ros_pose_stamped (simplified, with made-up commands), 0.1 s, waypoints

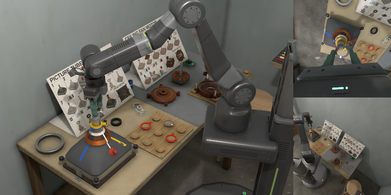R 583 203 279, -1 -1 -100, -5 -100 1, 46. Base. Camera 152 1361 1198, 16 -80 -58, -98 -20 0
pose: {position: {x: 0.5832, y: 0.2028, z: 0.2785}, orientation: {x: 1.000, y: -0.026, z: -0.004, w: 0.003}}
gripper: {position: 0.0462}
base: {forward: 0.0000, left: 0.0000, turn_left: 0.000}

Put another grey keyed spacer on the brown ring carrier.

pose: {position: {x: 0.5897, y: 0.2060, z: 0.2785}, orientation: {x: 1.000, y: -0.026, z: -0.001, w: 0.002}}
gripper: {position: 0.0375}
base: {forward: -0.0001, left: 0.0000, turn_left: 0.000}
